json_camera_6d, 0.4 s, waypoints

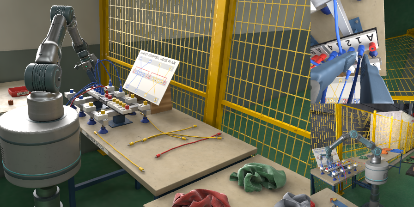R -394 -144 2041, 32 87 38, -7 -37 93, 18. Base. Camera 1599, 4 -94 -34
{"arm": {"position": [-0.394, -0.144, 2.041], "rotation": [-0.946, 0.320, 0.055, -0.072, -0.373, 0.925], "gripper": 0.018}, "base": [0.000, 0.000, 0.000]}

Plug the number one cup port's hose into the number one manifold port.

{"arm": {"position": [-0.392, -0.146, 2.037], "rotation": [-0.946, 0.320, 0.055, -0.071, -0.371, 0.926], "gripper": 0.018}, "base": [0.000, 0.000, 0.000]}
